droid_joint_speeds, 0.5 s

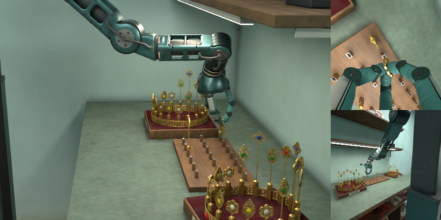R joints 12 42 51 33 -105 50, 612 -44 107, 26 0 -97, 47 -88 13, 0, tips 0 -7 152, 10 6 152, -6 4 152. Torso joints 799. Base. Camera 305 -1393 534, 10 95 -28, 100 -9 1

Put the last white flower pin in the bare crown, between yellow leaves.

[-0.19, -0.60, 1.43, 0.19, -0.22, 0.91, 1.00, 0.000, 0.000, 0.000, 0.000, 0.000, 0.000, 0.000, 0.000, 0.000, 0.000, 0.000, 0.000, 0.000]
